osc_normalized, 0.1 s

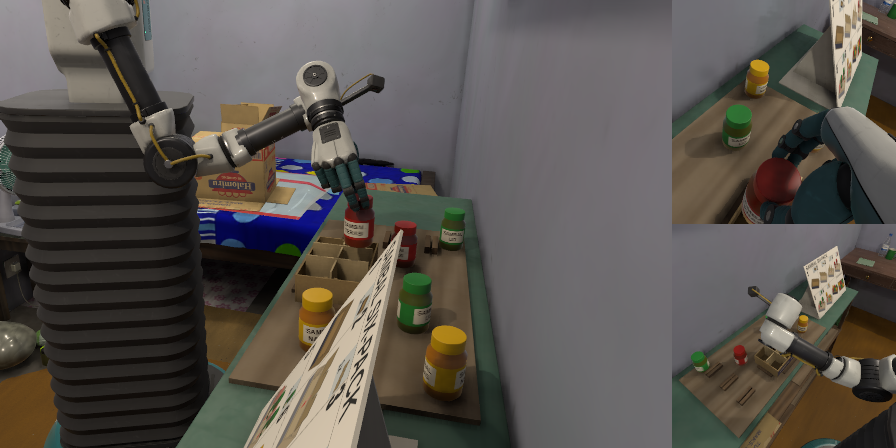R 460 -394 181, 34 -11 -93, -21 -98 4, 37, tips 14 20 124, 24 72 125, 6 72 126, -10 43 56, -22 42 51. Base. Camera 263 -1209 450, 18 92 -36, 98 -17 4

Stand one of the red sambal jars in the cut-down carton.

[0.003, 0.009, -0.031, 0.000, 0.000, 0.000, 0.54, 0.000, 0.000, 0.000, 0.000, 0.000, 0.000, 0.000, 0.000, 0.000, 0.000, 0.000, 0.000, 0.000, 0.000, 0.000, 0.000, 0.000, 0.000]
